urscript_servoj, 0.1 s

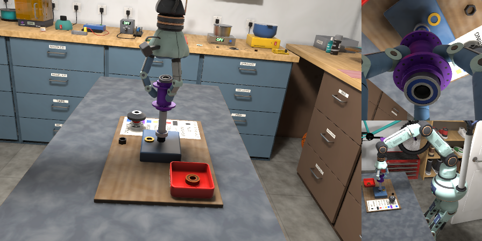R joints -10 34 81 -1 61 -113, 561 93 1029, -1 0 -100, -54 84 0, 30, tips 0 -23 146, 20 11 146, -20 12 146. Torso joints 304. Base. Camera 606 -622 1271, 0 92 -40, 99 4 9
servoj([-0.1659, 0.5847, 1.4061, -0.0219, 1.0576, -1.9649])
rq_move(201)
set_thumb([0.000, -0.023, 0.146])
set_index([0.020, 0.011, 0.146])
set_middle([-0.020, 0.012, 0.146])
set_torso([0.304])
set_base([0.000, 0.000, 0.0000])

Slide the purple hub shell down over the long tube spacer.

servoj([-0.1650, 0.5865, 1.4089, -0.0209, 1.0531, -1.8790])
rq_move(228)
set_thumb([0.000, -0.014, 0.142])
set_index([0.009, 0.005, 0.141])
set_middle([-0.008, 0.005, 0.140])
set_base([0.000, 0.000, 0.0001])
